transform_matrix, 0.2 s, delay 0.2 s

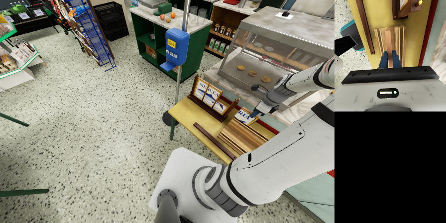R 488 -105 275, 1 -1 -100, 94 -35 1, 12. Base. Camera -14 181 812, 48 24 -84, 45 -89 0
matrix: 0.351 0.936 0.008 0.488 0.936 -0.351 -0.013 -0.105 -0.010 0.012 -1.000 0.275; gripper: 0.012
base: 0.000 0.000 0.000

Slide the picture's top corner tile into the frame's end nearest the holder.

matrix: 0.351 0.936 0.010 0.548 0.936 -0.351 -0.009 -0.045 -0.005 0.013 -1.000 0.333; gripper: 0.000
